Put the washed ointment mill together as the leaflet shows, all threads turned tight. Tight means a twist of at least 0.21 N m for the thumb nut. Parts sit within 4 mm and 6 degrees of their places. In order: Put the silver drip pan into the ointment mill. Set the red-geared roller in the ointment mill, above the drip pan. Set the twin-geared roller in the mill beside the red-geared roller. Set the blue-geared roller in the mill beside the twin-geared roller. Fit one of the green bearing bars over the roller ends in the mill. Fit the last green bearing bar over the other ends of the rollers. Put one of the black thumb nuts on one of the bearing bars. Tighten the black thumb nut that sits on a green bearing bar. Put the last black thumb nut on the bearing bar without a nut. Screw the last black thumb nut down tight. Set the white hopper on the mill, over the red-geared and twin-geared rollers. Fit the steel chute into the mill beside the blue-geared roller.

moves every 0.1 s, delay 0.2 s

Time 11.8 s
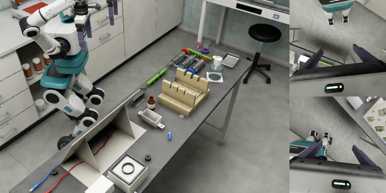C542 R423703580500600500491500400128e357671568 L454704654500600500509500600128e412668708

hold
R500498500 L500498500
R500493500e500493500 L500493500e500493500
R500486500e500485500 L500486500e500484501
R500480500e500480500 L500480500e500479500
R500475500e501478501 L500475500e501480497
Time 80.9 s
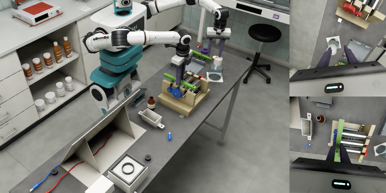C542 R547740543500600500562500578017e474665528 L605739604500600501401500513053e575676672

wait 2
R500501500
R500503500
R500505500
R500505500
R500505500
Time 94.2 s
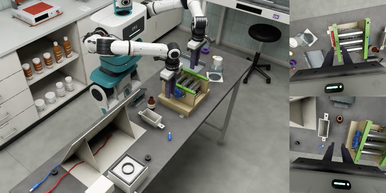C542 R533744520500600500562500578030e458668516 L570735572500600500438500422030e566671647

B501500499
B509500489
B522499473
L501501497 B532499462
R501503497 B531499465
B518500480
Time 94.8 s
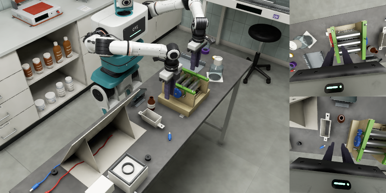C542 R531743516500600500565500576030e457668514 L570735566500600499435500424030e569671640

L499498504500500500500
hold
hold
hold
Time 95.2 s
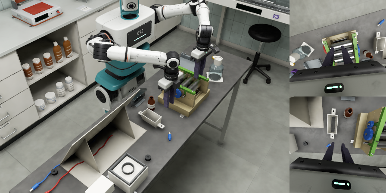C542 R530744504500600500570500571030e455668508 L573736551500600501430500429030e576671626

hold
L500500500
hold
hold
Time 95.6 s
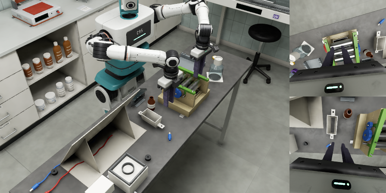C542 R530744505500600500570500571030e455668509 L572735552500600500430500429030e576671627

R498492500500500500518 L505500506
R494482501 L512500515
R489467501 L523499527
R484456500 L532500536
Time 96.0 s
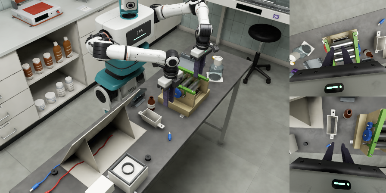C542 R529743505500600500570500571030e455667509 L573736553500600500430500429030e576671628

R476449495 L538500544
R467449489 L541500548
R459455481e467489502 L538499546
R453466474e464495501 L534500540
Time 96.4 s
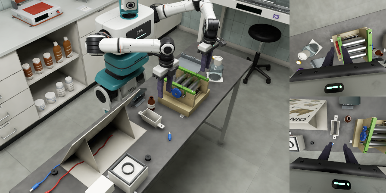C542 R522725504500600500570500571048e447662510 L586735568500600500430500429030e583672643

R450479468500499501500 L525500529
R448488464500496501500 L516500518
R449495462500491501500 L508500508
R450498462500487501500 L502500503
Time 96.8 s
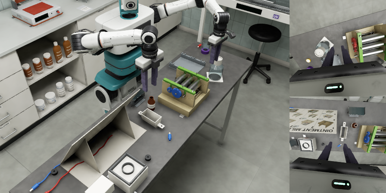C542 R503709494501600500570500572048e431660510 L601735585499600500430499429030e588674659

R452499464500483501500e474513498
R454499465500480501500e477511500
R455499466499478501500
R456499467499476501500
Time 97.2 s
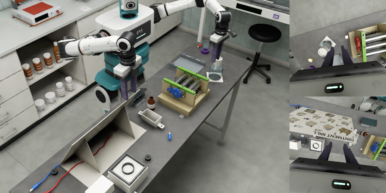C542 R481708478501600501555499583048e417667509 L603735587500600500430500429030e588674661

R458499468499475501500
R459499468499474501500
R459499468499474501500e494500502
R458499469500474501500e497496504
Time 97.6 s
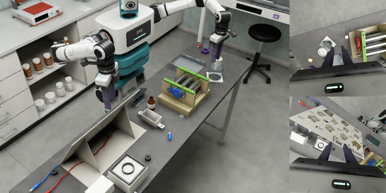C542 R461707464500600500523499597048e410672509 L603735587500600500430500429030e588674661

R457500469500474500500
R456503470499474500500
R455509472499475501500
R454514474499476501500
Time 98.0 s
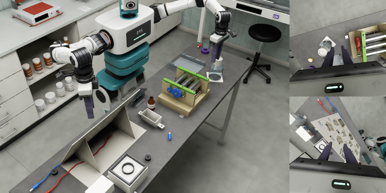C542 R443707451501600501484499599048e408672509 L603735587500600500430500429030e588674660

R453521478499478501500
R452528483499481501500
R452536488499485501500
R454542492499489501500
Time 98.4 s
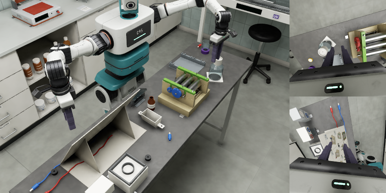C542 R422713441501600501451500587048e408675508 L603735587500600500430500429030e588674660

R457547494499494501500
R462550495
R473553493
R484552490
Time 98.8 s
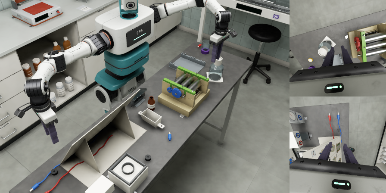C542 R402731437500600500436500577048e399685509 L603735587500600500430500429030e588674660

R495541489
R503527490
R507516493
R506509495
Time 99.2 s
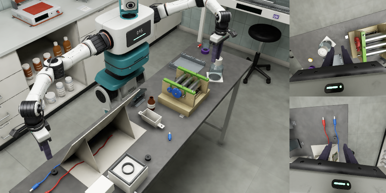C542 R394752434500600501437499577048e398692508 L603735587500600500430500429030e588674660

R504504497
Re500504499
hold
hold
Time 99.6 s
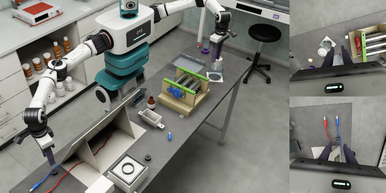C542 R396757432500600500437500577048e401693506 L603735587500600500430500429030e588674660

hold
R500508500
R501519499
R501531498
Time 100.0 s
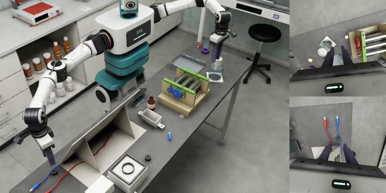C542 R396757432500600500437500577048e401694506 L603735587500600500430500429030e588674660

R501539498500499500500
R501539499
R501533500
R500524500
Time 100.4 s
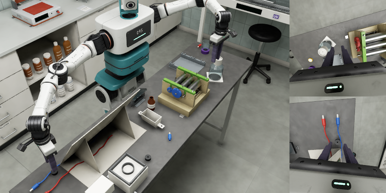C542 R397770431499600500436499577048e401698506 L603735587500600500430500429030e588674660

R500516500
R500508500
hold
hold
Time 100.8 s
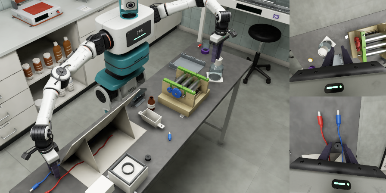C542 R397781431500600500436500577048e403702505 L603735587500600500430500429030e588674660

R500499500500500500460
R500500500500500500460
R500500500500500500460
hold
R500500500500500500472
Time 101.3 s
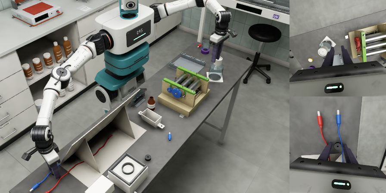C542 R397782431500600500436500577038e403702505 L603735587500600500430500429030e588674660

hold
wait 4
R500492500
R500481500
R500467500 L500500500
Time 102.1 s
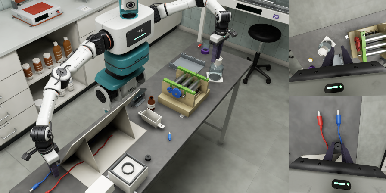C542 R397781431500600500436500577028e403702505 L603735587500600500430500429030e588674660

R500454501
R500446502
R501445505
R505456515501498500500
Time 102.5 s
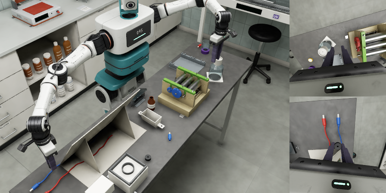C542 R397765431500600500436500577028e401698506 L603735587500600500430500429030e588674660

R509469524500497500500
R512477531500496500500
R517481541501494500500
R520486547501493500500
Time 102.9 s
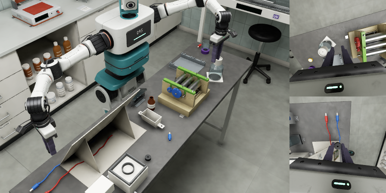C542 R400748438500600499434501575028e393696511 L603735587500600500430500429030e588674660

R517492541501493500500
R513496531502494499500e487508511
R511498525502495499500e489501510
R510499524502496500500e489498510
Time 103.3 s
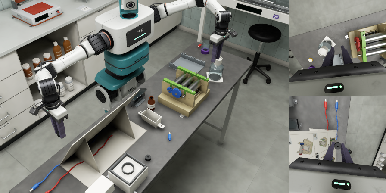C542 R407742455500600498427501568028e382706519 L603735587500600500430500429030e588674660

R511498525501495500500e489498511
R517498536501492500500e487499514
R524498548501489499500e485498517
R528498553501487499500e487498516
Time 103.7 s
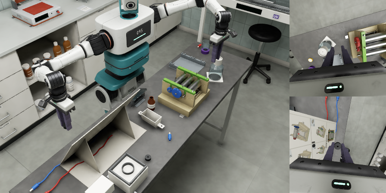C542 R412741466500600499422500562028e377706524 L603735587500600500430500429030e588674660

R531498554501485499500e490496513
R533498552502484500500e493489509 Le500498500
R534498550502484500500e497483504 Le500499500
R537498548502483499500e502482498 Le500500500
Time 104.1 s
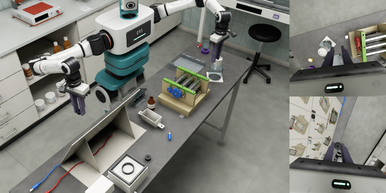C542 R425740489500600498411500545028e371705531 L603735587500600500430500429030e588674660

R540498545501482499500e509488488
R543498542501481499500e520497475
R545498539502481499500
R548498536502481499500
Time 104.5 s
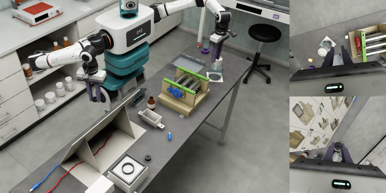C542 R441739509499600498402500521028e372698530 L603735587500600500430500429030e588674660

R550497532501481499500
R553497528501481499500e564502458
R554497524501481500500e569499464
R556497521501481499500e570493474
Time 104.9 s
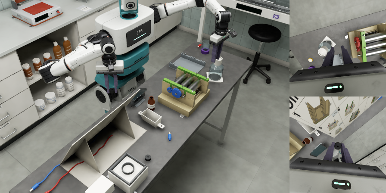C542 R461738523500600499400500492028e390700512 L603735587500600500430500429030e588674660

R557498518500482499500e563484483
R558497513500483499500e558475492
R559497510500483499500e553472498
R560497506500484498500e554480503
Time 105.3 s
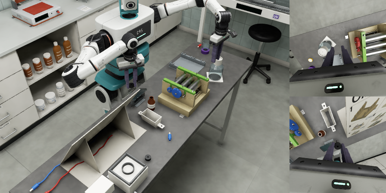C542 R486737532499600500406499465028e420696500 L603735587500600500430500429030e588674660

R561497503500485498500e553487506
R562498501500486499500e550485510
R563498499500486499500e549486514
R564497497500487498500
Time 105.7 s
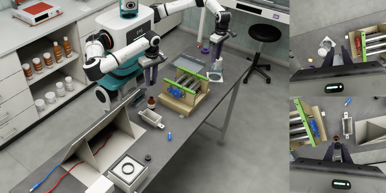C542 R512736534499600500417499444028e445687500 L603735587500600500430500429030e588674660

R563497496500488498500
R563498494499490498500
R563498493499491498500
R556499494499492499500
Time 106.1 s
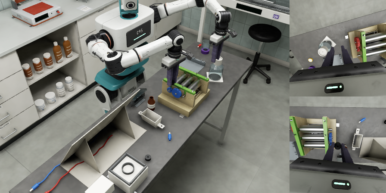C542 R539735533499600501429500429028e467684507 L603735587500600500430500429030e588674660

R547501494499494499500
R531505494499496498500
R516508495
R506509496
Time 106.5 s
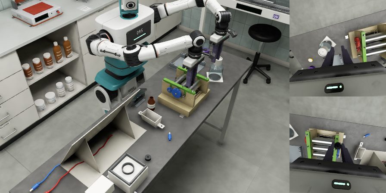C542 R561735532499600500437499422028e487683521 L603735587500600500430500429030e588674660

R502508498
R500506499
hold
hold
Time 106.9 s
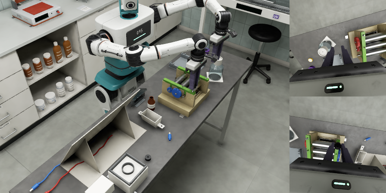C542 R564739530500600500438500422028e490685523 L603735587500600500430500429030e588674660

hold
R500501500
R500503499
R500504499501500501500
R500504499
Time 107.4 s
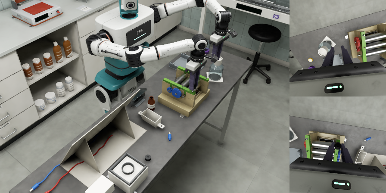C542 R564739530501600500438500422028e490685523 L603735587500600500430500429030e588674660

R500505500
R499505501
R499505500
R500505500
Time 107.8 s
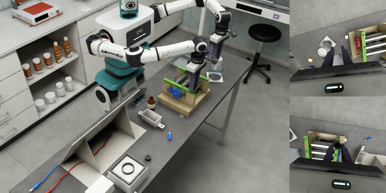C542 R564741530500600501438500422028e490686523 L603735587500600500430500429030e588674660

R500505500
R500506500
R500504500
R500503500
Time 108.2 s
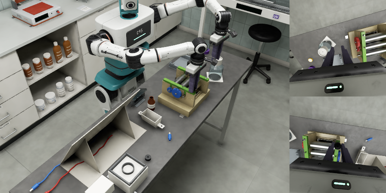C542 R564743530500600500438500422028e490688522 L603735587500600500430500429030e588674660

hold
R500503500
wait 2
R500503500500508500500
R500503500500518500500
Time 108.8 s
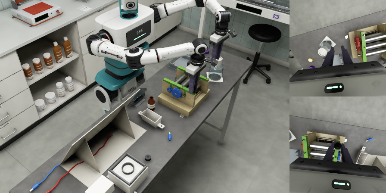C542 R564744530500600500438500422027e490688522 L603735587500600500430500429030e588674660

R500504500500533500500
R499504500500548500500
R499504500500555500500
R499503500500556500500
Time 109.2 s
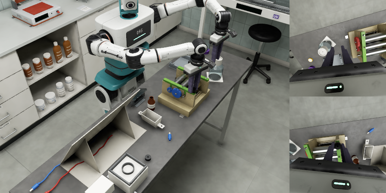C542 R564744530500600500414500449027e490688522 L603735587500600500430500429030e588674660

R499503500500556500500
R499503500500556500500
R499503500500556500500
R499503500500556500500e499496500
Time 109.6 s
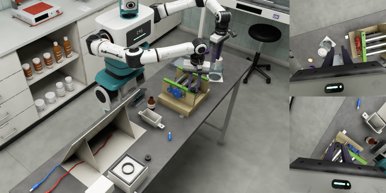C542 R564744530500600500405500530027e490687522 L603735587500600500430500429030e588674660

R499503500500556500500
R498503500500556500500
R498503500500556500500
R498503501501556500500
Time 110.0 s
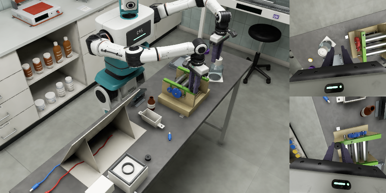C542 R564744530500600500458500591027e490686522 L603735587500600500430500429030e588674660

R498503501501556501500
R498503501500556501500
R498503501500556501500
R498503501501556501500
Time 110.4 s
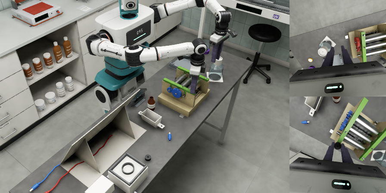C542 R564744530501600500539500592027e489685522 L603735587500600500430500429030e588674660

R498503501501556501500
R499503501501556501500
R499503501500556501500
R499503501500556500500
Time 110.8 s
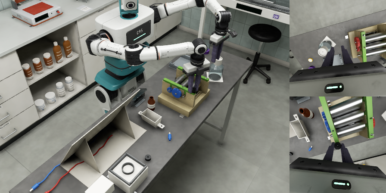C542 R564744530500600500594500533027e489684523 L603735587500600500430500429030e588674660

R499503501500556500500e499494501
R499503501501556501500
R499503501501556500500
R499503501500552500500
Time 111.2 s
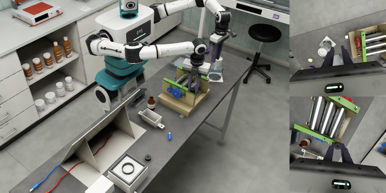C542 R564744530500600500588500452027e489682523 L603735587500600500430500429030e588674660

R499503501500533501500
hold
hold
hold
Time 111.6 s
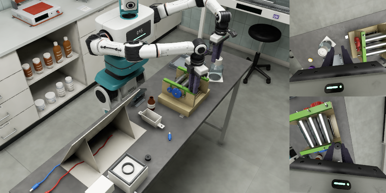C542 R564744530500600500546500411027e489680524 L603735587500600500430500429030e588674660

R500500500500500500500
hold
hold
hold
R500500500500500500512
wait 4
